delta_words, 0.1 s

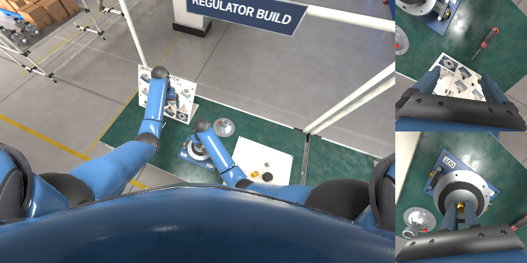R 18 815 324, 0 100 0, -93 0 -37, 20. L -165 707 523, 0 100 0, -100 0 2, 94. Base. Camera 942, 0 89 45, 100 0 0

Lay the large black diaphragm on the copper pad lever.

R left 1 down 6 close 20 L right 0 B500500500
